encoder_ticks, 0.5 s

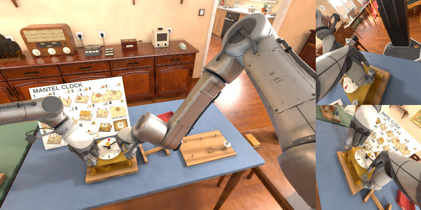R joints 101 43 -127 127 13 -43 117, 533 -12 108, 2 3 -100, 83 56 3, 19, tips 14 26 135, 16 75 136, 7 47 80, -11 43 71. L joints 80 55 -86 104 129 -62 -81, 537 133 106, -1 -4 -100, 63 78 -3, 19, tips 14 -26 134, 17 -76 135, 7 -47 80, -11 -44 71. Torso joints 724. Base. Camera 139 -24 636, 76 -23 -61, -28 -96 0
3199,2535,599,3487,2201,1559,3374,19,14,26,135,16,75,136,7,47,80,-11,43,71,2954,2679,1074,3226,3513,1347,1127,19,14,-26,134,17,-76,135,7,-47,80,-11,-44,71,724,0,0,2048

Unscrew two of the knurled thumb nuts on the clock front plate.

3196,2339,745,3470,2710,1078,3842,19,14,26,134,16,75,136,7,47,80,-11,44,71,2995,2490,1053,3114,3425,955,623,20,14,-25,134,17,-76,135,7,-47,80,-11,-44,71,725,0,0,2048
